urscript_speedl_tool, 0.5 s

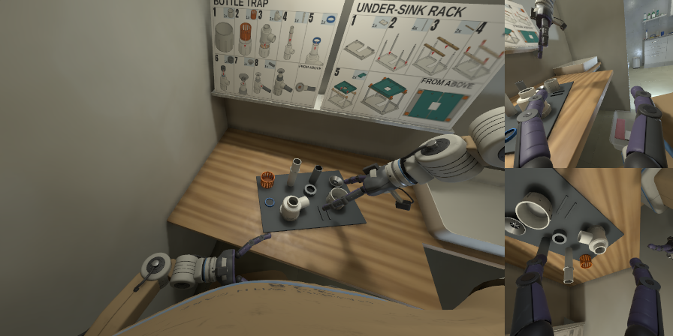R 256 434 259, -42 88 22, -70 -16 -69, 126, tips 0 -74 146, 0 74 147. L 48 536 90, 100 -3 7, 8 19 -98, 126, tips 0 75 146, 0 -74 147. Base. Camera 639, 0 77 63, 100 0 0

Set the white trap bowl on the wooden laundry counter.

speedl(in_tool([-0.026, -0.053, 0.007, 0.24, 0.33, -2.06]), a=5) # right
rq_move(0) # right
set_thumb([0.000, 0.000, 0.000]) # right
set_index([0.000, 0.000, 0.000]) # right
speedl(in_tool([0.000, 0.000, 0.000, 0.00, 0.00, 0.00]), a=5) # left
rq_move(0) # left
set_thumb([0.000, 0.000, 0.000]) # left
set_index([0.000, 0.000, 0.000]) # left
set_base([0.000, 0.000, 0.000])
